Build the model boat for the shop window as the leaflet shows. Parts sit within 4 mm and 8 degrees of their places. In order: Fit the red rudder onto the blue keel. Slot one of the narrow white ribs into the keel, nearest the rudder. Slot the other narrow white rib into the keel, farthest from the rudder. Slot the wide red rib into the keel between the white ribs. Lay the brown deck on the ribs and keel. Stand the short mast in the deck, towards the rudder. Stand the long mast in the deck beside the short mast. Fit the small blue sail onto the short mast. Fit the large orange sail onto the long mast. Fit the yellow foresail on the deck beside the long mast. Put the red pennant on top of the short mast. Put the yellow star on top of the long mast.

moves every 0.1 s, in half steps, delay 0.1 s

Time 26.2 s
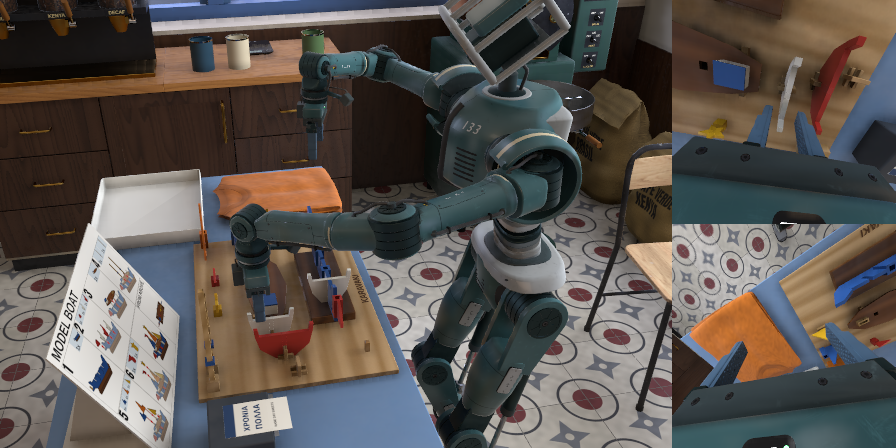C530 R482680650500600500490500401110e526642709 L454718529501600501521500402032e521651497

hold
hold
L502508502
L502516502500502502500
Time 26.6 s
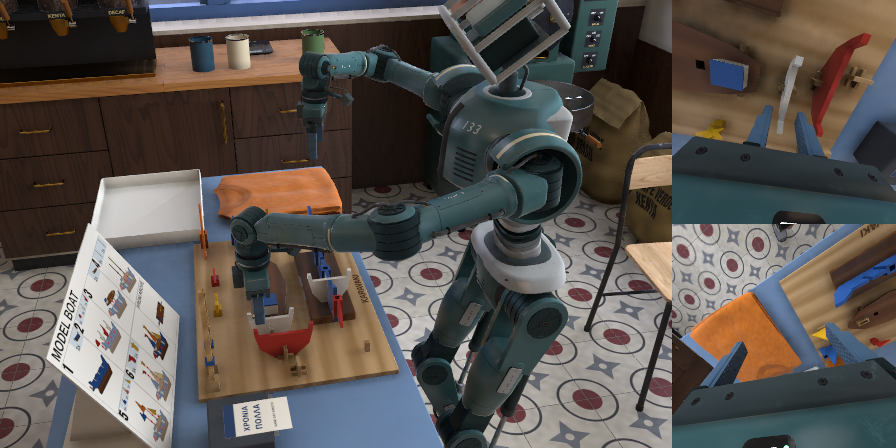C530 R482680650500600500490500401110e526642709 L454719529500600500521500402032e521651497

L502528502
L500532502
L500530502
L500520500
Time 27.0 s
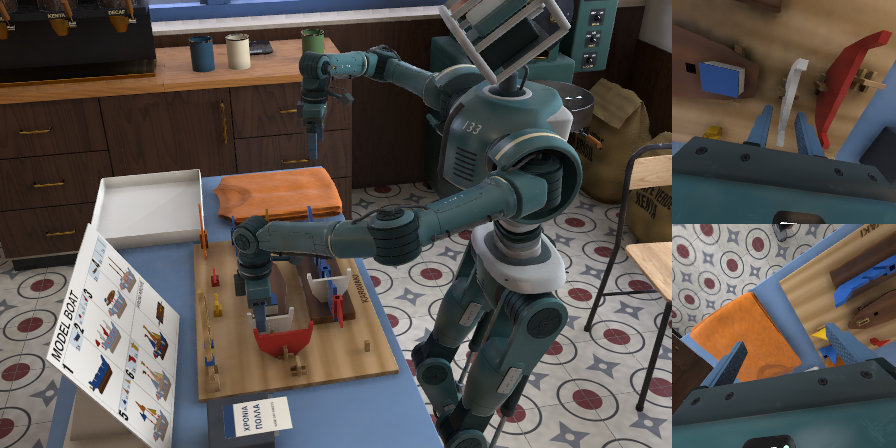C530 R482680650500600500490500401110e526642709 L454724529500600500520500402032e521654498

L500510500
hold
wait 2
L500500500500500500468
hold
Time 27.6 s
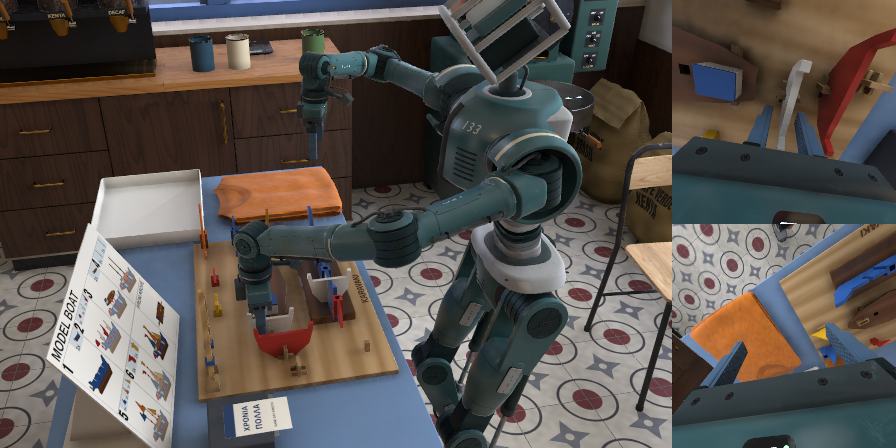C530 R482680650500600500490500401110e526642709 L454727529500600500520500402032e521655498

hold
hold
hold
hold
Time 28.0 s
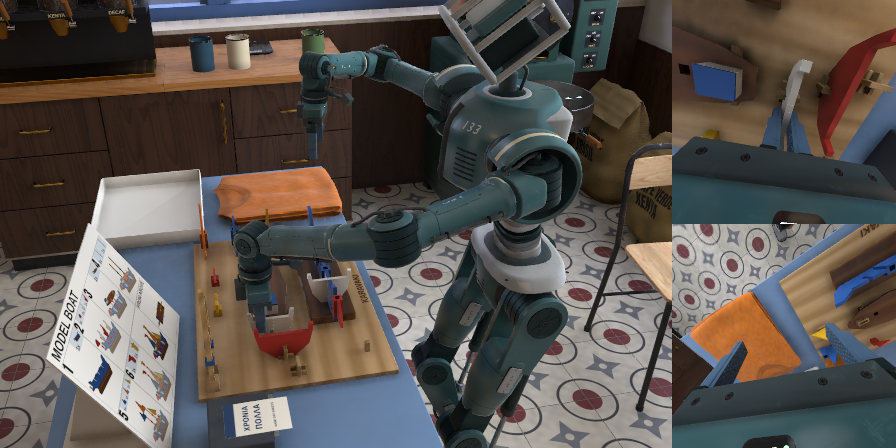C530 R482680650500600500490500401110e526642709 L454727529500600500520500402009e521655498

L500494500
L500484500
L500474500
L500468500
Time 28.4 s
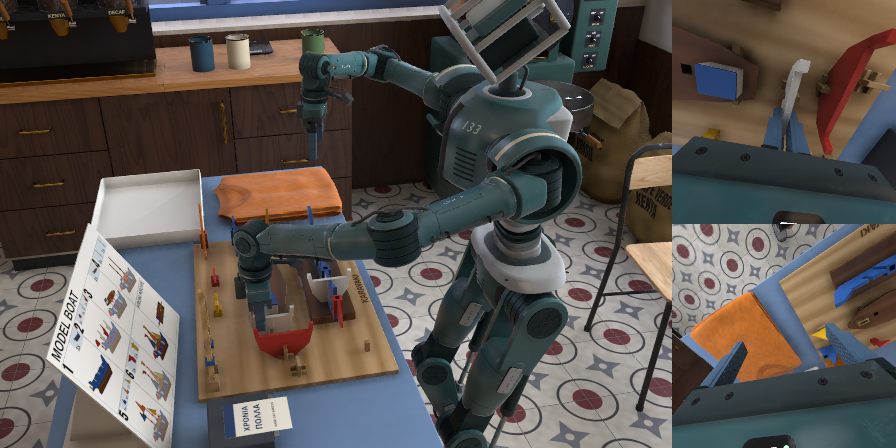C530 R482680650500600500490500401110e526642709 L454725529500600500520500402007e521654498

L500462500
L500456500
L500440500
L500420502
